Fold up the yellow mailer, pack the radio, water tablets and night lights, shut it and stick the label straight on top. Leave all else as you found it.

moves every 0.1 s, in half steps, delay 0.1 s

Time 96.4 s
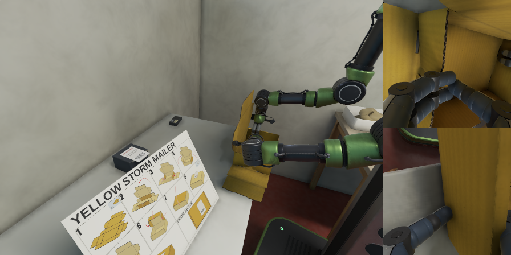C529 R591640471481591464457459419005t500498643i512520645m488520645e664558434 L568628413521582553532443575000t500510643i512502643m488502644e620556333

Rt500520488i500489496m500487495
hold
hold
R500498500t500514493i500493498m500491497 L520470497
R500500500t500510495i500496499m500495498 L535438503501500498500
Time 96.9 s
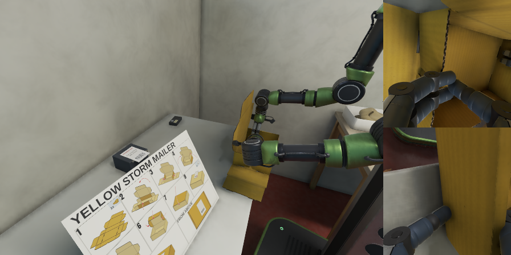C529 R591640471480590461458456421006t500497643i512520645m488520645e664558434 L568628413521582553532443576000t500510643i512501643m488501644e620556333

Rt500507497i500499500m500497499 L553432528504502497500i500494503m500498501
Rt500505498i500501500m500498499 L563448561507504499500i500498501
Rt500503499m500498499 L569470587512506499500t500497499i500503499m500501499
Rt500504499i500497499m500497499 L570482598512508499500t500494498i500506498m500503499
Rt500503500 L570490603513506498500t500508502i500499501m500497501
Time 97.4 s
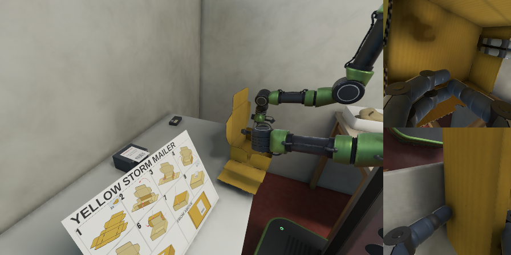C529 R591640471478589459459454422008t500498643i512523645m488522645e664558434 L579618423523580555533440573000t500508643i512496646m488500645e623555327

Ri500498500m500498500 L571492606514506499500t500506502
L572492606514506499500i500498501
Ri500498500m500497499 L573492605513506500500t500502501m500498501
Rt500504499 L573492605512506499500
L571496606512506499500t500500501
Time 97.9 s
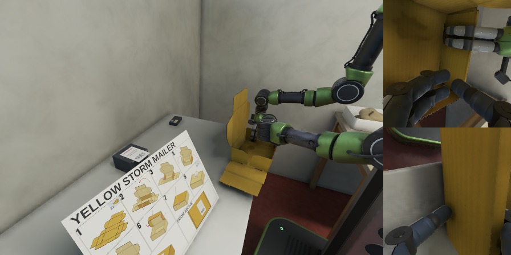C529 R590640471478588459459453422008t500497645i512523646m488522645e664558434 L593616445526575561536434566001t500514645i512495647m488497646e612557327

L569510605510506498500t500501500i500501500m500501500
L561524598507504499500t500497498i500504498m500504498
L544522571t500495497i500506497m500505497
L525514538t500495498i500505498m500504498
hold
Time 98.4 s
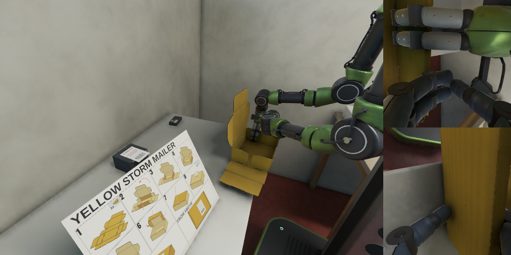C529 R590640471478588459459453422008t500498645i512523646m488522645e664558434 L605619464528572563538431562000t500511643i512499645m488500645e604558340

Li500501500
Lt500501501i500499501m500499501
Lt500502501i500498501
Lt500500501i500499500
Lt500497499i500502499m500502499
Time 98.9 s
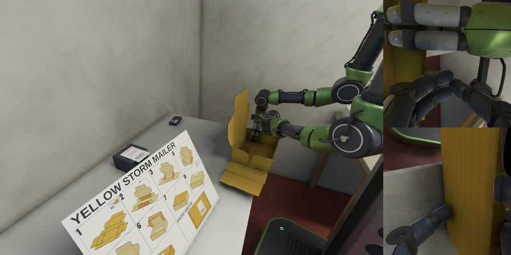C529 R591640471478588459459453422008t500498645i512523646m488522645e664558434 L605620465528572564538431562000t500511644i512499645m488499646e603558341

R504496497 L500498500
L498498499
hold
R501498498 Lt500501501i500499501m500499500
hold
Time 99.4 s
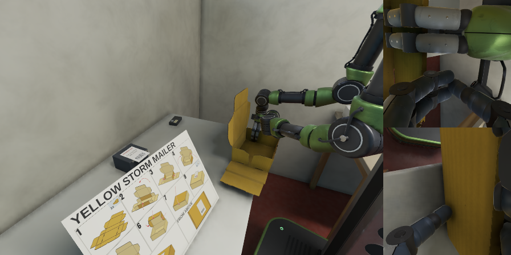C529 R591640471478588459459453422008t500498645i512523646m488522645e665558434 L605620465528572564538431562000t500510643i512500645m488500645e603558341

Lt500501501
Lt500498499i500502499m500502499
L500508496t500491496i500507497m500507497
L496524486t500482491i500513493m500513493
L494536486t500481490i500514492m500514492
L495538488t500489494i500509495m500508495
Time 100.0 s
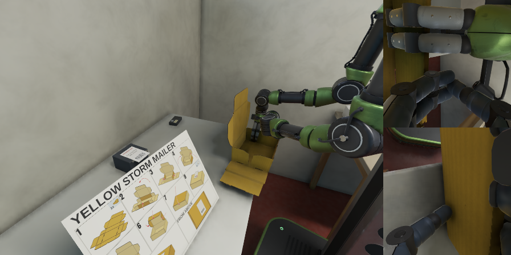C529 R591640471478588459459453422008t500498645i512523646m488522645e664558434 L605621464528572564538431562000t500508643i512501645m488501644e603558342

L497530494t500496498i500503498m500503498
L500524496t500503501i500497501m500496502
Lt500503501i500493502m500493503
Lt500502501i500493503
Li500492503
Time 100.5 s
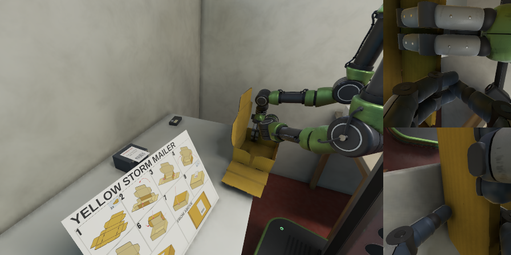C529 R591640471478588459459453422008t500498645i512523646m488522645e664558434 L604624463528572564538430561000t500511644i512505643m488505642e603558343

hold
hold
Rt500503499 L500520496m500491504
Rt500501500i500499500m500499500 L500524496
Rt500499500i500501500m500501500 L501526498t500501500
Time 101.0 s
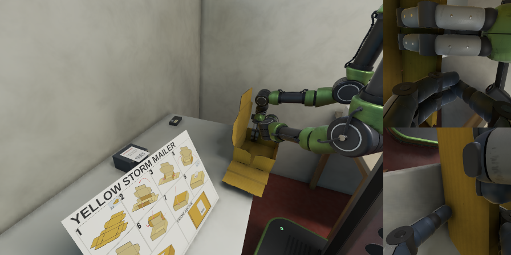C529 R591640471478588459459453422008t500498645i512523646m488522645e664558434 L604625463528572564538431561000t500513644i512505642m488506642e603558343

Rt500498500i500502500m500502500 L501526498500500500500t500500499m500490504
Rt500497500i500504500m500504500 Lt500499500
Rt500496500i500505500m500505500 L503520495t500499500i500489505
Rt500484499i500507500m500508500 L503504495
Rt500482500i500504501m500505501 L503484495
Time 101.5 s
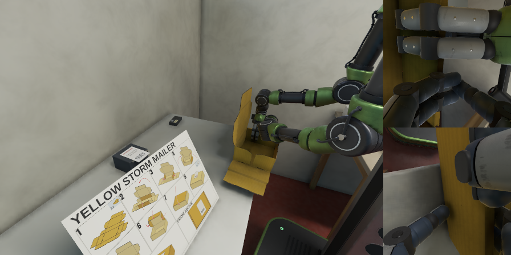C529 R591640471478588458459453422015t500494646i512526646m488526646e664558434 L604625463528571564538430561000t500515644i512507641m488508640e603558343

Ri500500501m500501501 L502468496m500488505
Ri500497500m500497500 L503460499i500492504
Ri500494500m500494500 L502466501t500495498i500501500m500499500
Rt500499500i500494500m500493500 Lt500485493i500510495m500510495
L502490496t500477488i500518490m500518491
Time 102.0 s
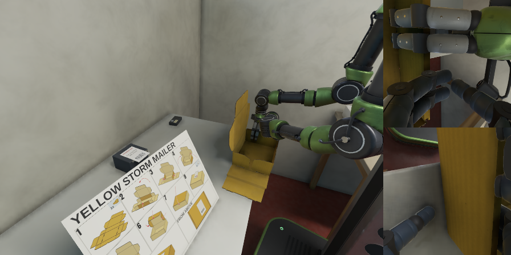C529 R591640471478588458459453422034t500477646i512528647m488528646e664558434 L604620463528572564538431561000t500513644i512497646m488497645e604558340

Ri500496500
L501498498t500488494i500510494m500510495
Ri500499500 Lt500496498i500504498m500504498
Lt500502501i500499500m500499500
L500498496t500506503i500496502m500496502
L487486468498506504500t500510503i500490503m500490503
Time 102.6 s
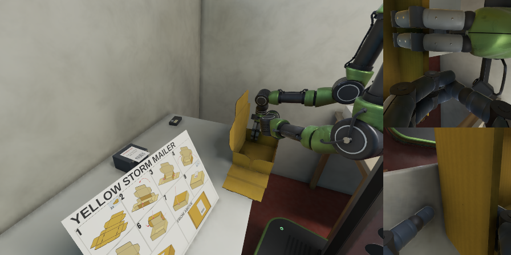C529 R591640471478588458459453422030t500476646i512523647m488523646e664558434 L604619463528572564538431561000t500507641i512501644m488501644e604558340

R501496498 L470470432495512509500t500521504i500476504m500475504
R501466498 L459468410492520516500t500528502i500465502m500465502
R502426496 L453476405485526524500t500524500i500473500m500474500
R501394494 L453484409481530531500t500514500i500481499m500481499
R499382486 L451490413478532533500i500491499m500491499
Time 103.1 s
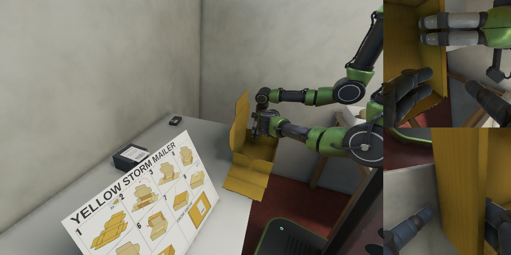C529 R591635471478588458459453422030t500476646i512523647m488523646e665558433 L598615451528576559548436560047t500534646i512470648m488470648e607558333

R488400459499500502500 L452492416478532533500
R479430425497500501500 L452492416478534533500
R470458395495502502500 L452492416478534533500t500499500i500500499m500501500
R465472382 L452492416478534533500m500501500
R465484379495502502500 L454492417478534533500
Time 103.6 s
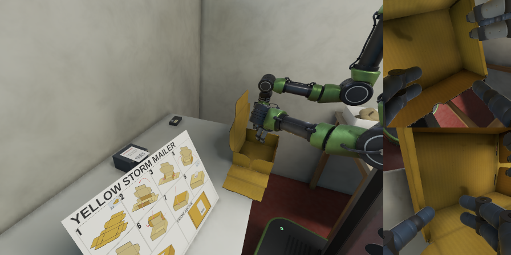C529 R588618461477588458459453422030t500476646i512523647m488523646e669558431 L589613434520589541573458553061t500540646i512461647m488461647e611557330

R466496385 L454492417478534533500
R476534413 L456494417479534534500
R487574448 L458494421479534534500
R496608478 L462498426482536534500
R499620493 L468502433484538534500
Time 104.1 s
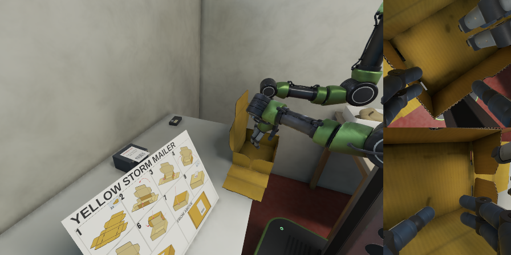C529 R582620441477587457458451424030t500476646i512523647m488523646e671558430 L579612417506597525591484538060t500539646i512462646m488462647e614557329

R501602498499500502500 L472506438487540534500
R503574499 L475506441489540533500
R503544499 L476508442490540531500
R503528499 L476508442492540532500
L476508442492540532500
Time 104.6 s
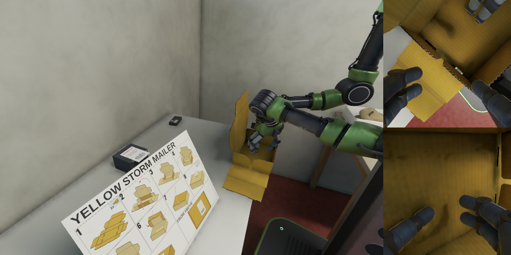C529 R581639440476587456458450424030t500476646i512523647m488523646e668558431 L572613403489598517599509513060t500539646i512462646m488462647e617556326

L476510442490540531500
Rt500495501 L475510444490538531500
R500508496t500494502 L475510444490538531500
Rt500493502 L475510444492540532500
Rt500492503 L480514444492540532500
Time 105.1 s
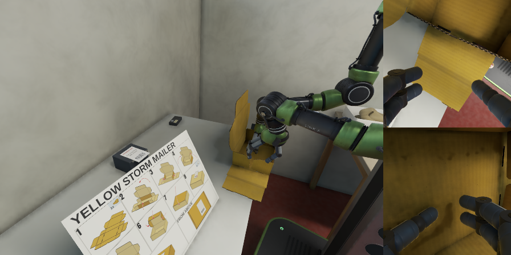C529 R581640441476587457458450424026t500480644i512523647m488523646e667558431 L567615392473595517594530484060t500539646i512462646m488462647e622554321

Rt500491503 L491524448493542530500
Rt500490503 L503536456494542528500
Rt500489504 L516548461495544527500
Rt500489504 L525558466496544525500
Rt500488504 L530566469496544525500
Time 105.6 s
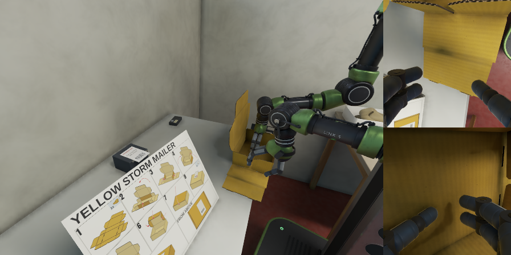C529 R581640441476587457458451424026t500480644i512523647m488523646e667558431 L565621382460588523577547457060t500539646i512462646m488462647e629549312

L534572470498542526500
R502510496t500487503 L528584477503528529500
Rt500486503 L519596481510510528500
L503586495512510520500
Rt500485503 L486562509509524509500
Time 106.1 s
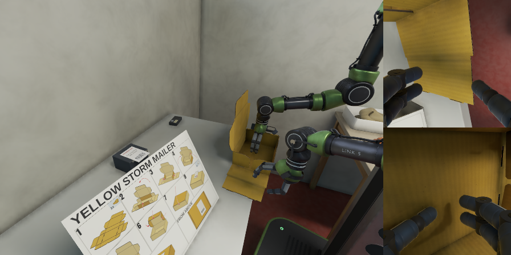C529 R581640441476587457458451424027t500479645i512523647m488523646e667558431 L571636377450580534555559441060t500539646i512462646m488462647e626545300

L473538522502538501500
Rt500485503 L469524524499546497500
L474492518497548494500
Rt500484503 L485456510495548493500
Rt500484504 L495432504495550493500
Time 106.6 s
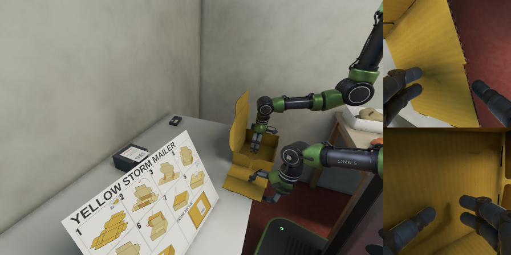C529 R581640441476587457458451424028t500478645i512523647m488523646e667558431 L567645380458577547538562432060t500539646i512462646m488462647e631547309

Rt500483504 L502428505495550493500
L503432506498550492500
Rt500483503 L504436509499550493500
Rt500482503 L506438514499550493500
L509440521499550493500
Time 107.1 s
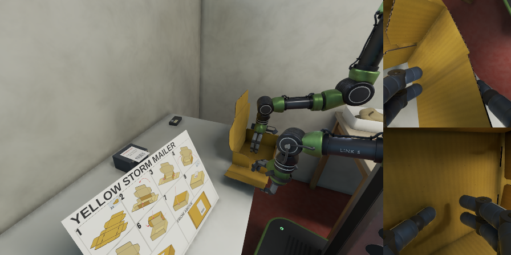C529 R581640440476587457458451424029t500478645i512523647m488523646e667558431 L567631381480580556516559421061t500540646i512462646m488462647e639547314

L512442524499550493500
Rt500481503 L514442525499550493500
L515442531498550495500
L518440539498550495500
L522440548499550497500
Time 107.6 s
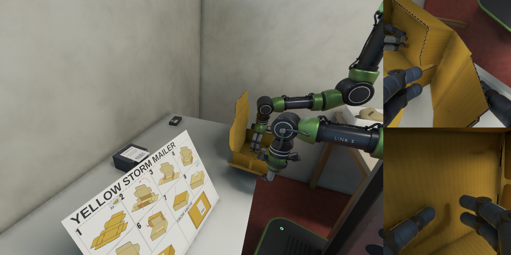C529 R581640440476587457458451424029t500477645i512523647m488523646e667558431 L570620386504581559490559420061t500540646i512462646m488462647e637548317

Rt500480503 L525440554500550496500t500498500
L526448561499542497500t500498499
L529460565498532499500
L529472570498522499500t500498499
Rt500479502 L528478571498516499500t500498500
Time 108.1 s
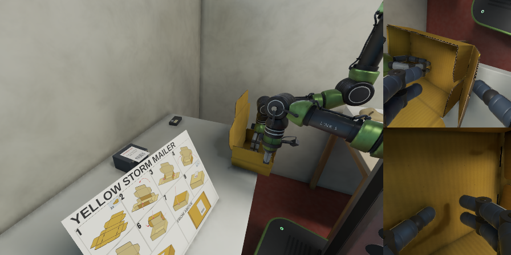C529 R581639440476587457458451424029t500477645i512523647m488523646e667558431 L576608396523581553466558426060t500540645i512462646m488462647e627552317

L528490580498512499500t500498500
L525502593
L520526594
L513544586
L486538543499500502500
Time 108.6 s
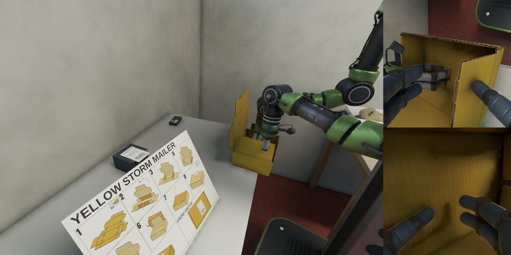C529 R581639440476587457458450424030t500476645i512523647m488523646e667558431 L581607412527582550461557428059t500538645i512462646m488462647e614556322

Rt500479503 L456516493496500503500t500499501
L433498446495500504500t500500501
L426488422494500503500
L429490408493500505500
Rt500479504 L435492400490500506500t500501500
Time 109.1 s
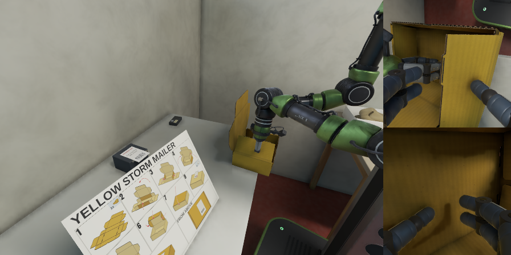C529 R581639440476587457458450424030t500476645i512523647m488523646e667558431 L573611411526584548460555427059t500538646i512462646m488462647e614556327

L440496396488500505500
L443498395487500507500
L446502392486500506500
Rt500478503 L452506391484500505500
L455508388480500503500
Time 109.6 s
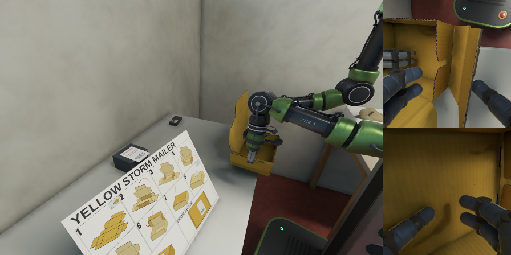C529 R581639440476587457458450424030t500477646i512523647m488523646e667558431 L560610391523588542458548423060t500539646i512462646m488462647e622555327

L459510390480500503500
L468508415483500502500
hold
L493502478
hold
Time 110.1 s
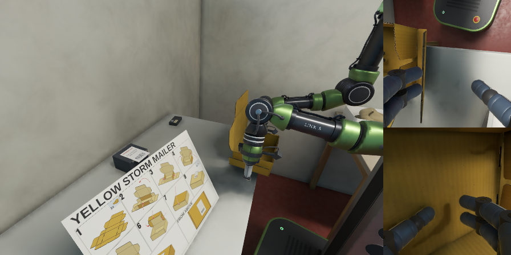C529 R581639440476587457458450424030t500476646i512523647m488523646e667558431 L553611372522592533457539419060t500539646i512462646m488462647e626555332

hold
L502500501500500500500
Rt500477503 L500512500
L498542499501500503500
L497574496502500505500
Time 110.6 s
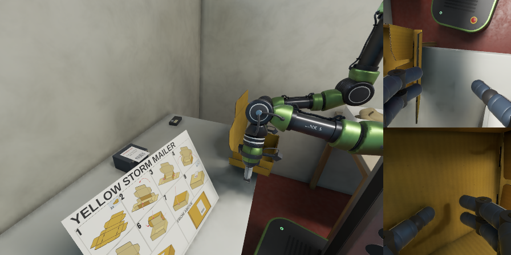C529 R581639440476587457458450424030t500476646i512523647m488523646e667558431 L553613370522592532457538418060t500539646i512462646m488462647e626555332

L496594495501500507500
L502584505503500506500
L516542529505500503500
Rt500477502 L530500554507500499500
L539470571508500498500
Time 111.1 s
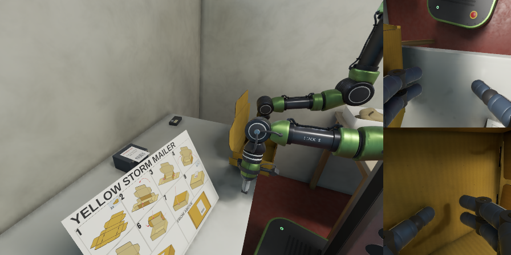C529 R581639440476587457458450424030t500476646i512523647m488523646e667558431 L553626372519592534456539419060t500539646i512462646m488462647e627555331

L543458577509500496500
L544454580509500496500
L544460580510500494500
L544476580510500494500i500500501
L542492579510500494500
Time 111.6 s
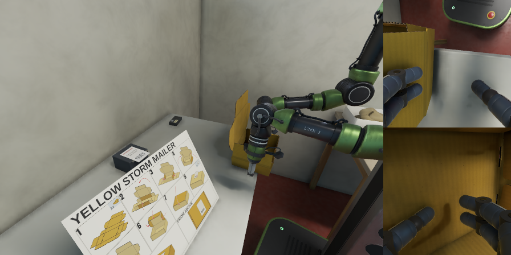C529 R581639440476587457458450424030t500476645i512523647m488523646e667558431 L562619388521590539457545422060t500539646i512462646m488462647e624554326

L543504577507500495500
L543516577508500493500
Rt500477503 L543534577510500494500
L539550571510500494500
L528560553i500499500m500499500
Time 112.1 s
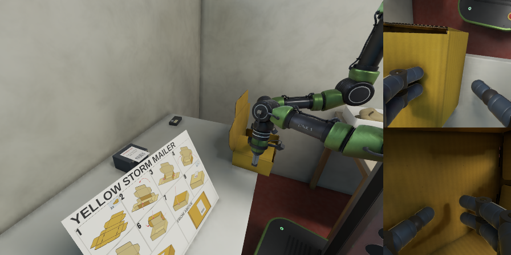C529 R581639440476587457458450424030t500476645i512523647m488523646e667558431 L570621403524586545458551424058t500539646i512464647m488463647e618555324

L519562533i500497500m500498500
L508558515496500503500m500499500
L503548504494500503500i500498500
L500532500
Li500499500
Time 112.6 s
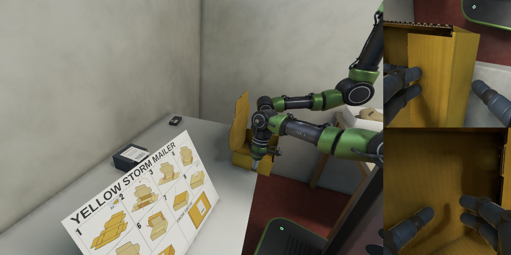C529 R581639440476587457458450424030t500476645i512523647m488523646e667558431 L573632408525586545459551425060t500539646i512461646m488462647e614556327

hold
Lm500501500
Li500501500
L501502503497500501500t500497500i500499500m500501500
L501506503491500504500t500495500i500500501m500500501
Rt500478503 L501510503484500509500t500495500m500500501
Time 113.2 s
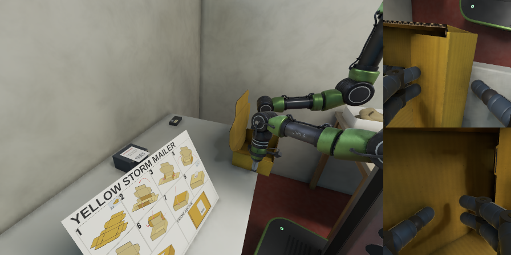C529 R581639440476587457458450424030t500476645i512523647m488523646e667558431 L573633408524586544458550424060t500538646i512460646m488461646e613557327

L501514503475500514500t500495500
L501514503471500516500t500495500i500500499m500500499
L499514502467500519500t500495500
L499514502466500518500t500494500
L499514502466500518500t500494500i500500501m500500501
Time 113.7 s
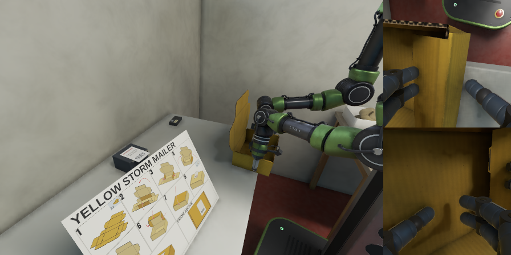C529 R581639440476587457458450424030t500476645i512523647m488523646e667558431 L573636408515594529454533417055t500530646i512458646m488458646e609557330

L501512503466500518500t500494500
L501510503467500519500t500494500i500501501
L499508502468500517500t500494500i500501500m500501500
L499510502475500514500t500494500i500500499m500500499
L500514500481500510500t500494500i500500499m500500499
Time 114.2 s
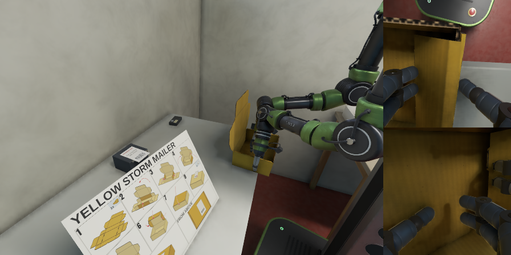C529 R581639440476587457458450424030t500476645i512523647m488523646e667558431 L573638408504600507452508413047t500521646i512457647m488457647e604558339

L500514500487500507500t500494500i500500501
L499510497t500494500i500500501m500500501
Rt500477503 L497504496t500493497i500508500m500507500
L497502496t500484492i500517498m500516499
L497502496t500476486i500525496m500525496
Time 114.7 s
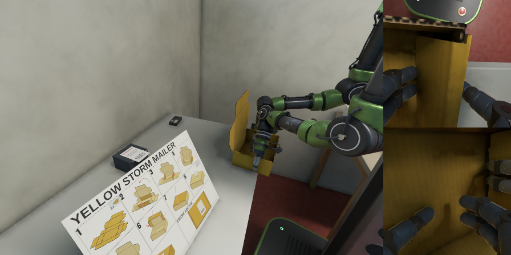C529 R581639440476587457458450424030t500476645i512523647m488523646e667558431 L573640407500600500452500412039t500514645i512458647m488458646e603558343

hold
L499498502510500494500t500477488i500517496m500517496
L498496499522500489500t500477489
L496494498532500483500i500516497
L498494499535500480500i500516496m500516496
